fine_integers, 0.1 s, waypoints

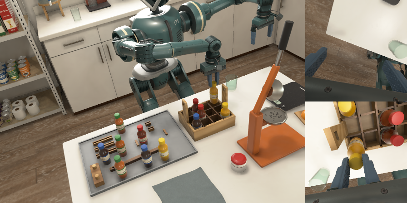R 426 45 936, 0 1 -100, -16 -99 -1, 25. L 345 443 999, 0 0 -100, 0 -100 0, 110. Base. Camera 1293 -668 1720, -73 32 -61, 50 85 -15
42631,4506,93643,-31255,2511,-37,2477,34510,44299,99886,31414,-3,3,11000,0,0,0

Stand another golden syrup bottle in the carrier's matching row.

42637,4450,90636,-31290,2603,-43,0,34517,44289,99881,31413,-4,1,11000,21,45,8
